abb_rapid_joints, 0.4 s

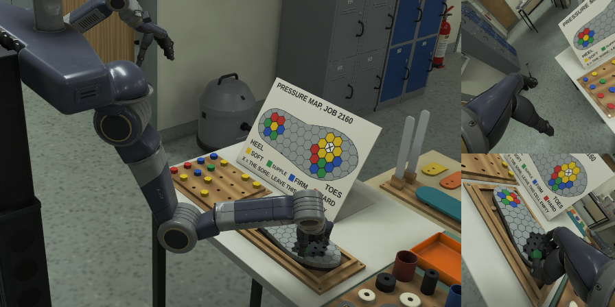R joints 47 29 3 78 36 -96 -70, 449 -450 902, 2 1 -100, 88 47 2, 9, tips 18 30 107, 18 62 109, 7 45 63, -10 43 56, -22 42 51. L joints 58 78 -55 112 63 -100 40, 473 250 1170, 0 0 -100, -100 0 0, 96, tips 15 12 123, 21 -106 124, 4 -106 125, -13 -107 122, -28 -104 102. Torso joints 654. Base. Camera -508 -1211 1846, 58 65 -49, 76 -64 6
T_ROB_R: MoveAbsJ [46.7,29.0,3.2,77.7,36.1,-95.8,-70.4], vmax, fine, tool0;
T_ROB_R: g_MoveTo 8.7;
T_ROB_R: Set_thumb [17.7,29.9,107.0];
T_ROB_R: Set_index [17.7,62.0,108.5];
T_ROB_R: Set_middle [6.7,45.2,62.7];
T_ROB_R: Set_ring [-9.9,43.2,55.8];
T_ROB_R: Set_little [-21.9,42.0,50.7];
T_ROB_L: MoveAbsJ [58.1,78.3,-55.4,112.3,63.3,-99.6,39.6], vmax, fine, tool0;
T_ROB_L: g_MoveTo 96.0;
T_ROB_L: Set_thumb [15.1,12.0,123.1];
T_ROB_L: Set_index [21.1,-105.7,124.2];
T_ROB_L: Set_middle [4.0,-106.2,125.3];
T_ROB_L: Set_ring [-12.5,-106.9,121.5];
T_ROB_L: Set_little [-28.1,-104.4,102.2];
Set_torso [653.5];
Set_base [0.0,0.0,0.0];

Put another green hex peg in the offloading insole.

T_ROB_R: MoveAbsJ [47.4,29.9,3.5,73.0,38.2,-96.0,-74.7], vmax, fine, tool0;
T_ROB_R: g_MoveTo 0.0;
T_ROB_R: Set_thumb [17.4,41.7,100.2];
T_ROB_R: Set_index [20.0,48.8,101.3];
T_ROB_R: Set_middle [6.7,44.4,63.2];
T_ROB_R: Set_ring [-10.0,43.4,55.7];
T_ROB_R: Set_little [-21.5,42.0,50.6];
Set_base [0.0,-0.1,0.0];
